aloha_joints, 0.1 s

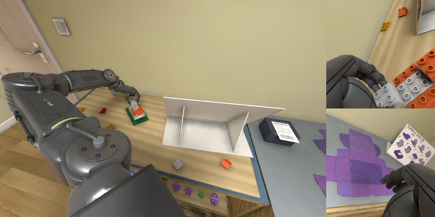R joints -11 123 19 108 103 -53 32, 503 -348 337, 0 0 -100, 100 0 0, 81, tips 13 -10 103, 18 89 104, 3 90 105, -11 90 102, -24 88 86. L joints 77 114 -99 85 132 -43 -56, 294 642 99, 2 -3 -100, -99 10 -2, 26, tips 12 -19 104, 20 -57 105, 5 -57 105, -8 -35 47, -18 -35 43. Torso joints 674. Base. Head 55 42. Camera 100 69 571, 43 61 -67, 82 -58 0
[1.338, 1.986, -1.729, 1.479, 2.305, -0.752, -0.978, 0.32, 0.012, -0.019, 0.104, 0.020, -0.057, 0.105, 0.005, -0.057, 0.105, -0.008, -0.035, 0.047, -0.018, -0.035, 0.043, -0.191, 2.139, 0.335, 1.880, 1.803, -0.923, 0.562, 1.00, 0.013, -0.010, 0.103, 0.018, 0.089, 0.104, 0.003, 0.090, 0.105, -0.011, 0.090, 0.102, -0.024, 0.088, 0.086, 0.674, 0.000, 0.000, 0.000, 0.957, 0.733]

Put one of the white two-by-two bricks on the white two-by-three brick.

[1.343, 1.980, -1.744, 1.474, 2.311, -0.744, -0.986, 0.14, 0.016, -0.047, 0.094, 0.018, -0.041, 0.100, 0.004, -0.042, 0.099, -0.009, -0.035, 0.047, -0.018, -0.035, 0.043, -0.191, 2.140, 0.335, 1.880, 1.803, -0.923, 0.562, 1.00, 0.013, -0.010, 0.103, 0.018, 0.089, 0.104, 0.003, 0.090, 0.105, -0.011, 0.090, 0.102, -0.024, 0.088, 0.086, 0.674, 0.000, 0.000, -0.001, 0.957, 0.733]
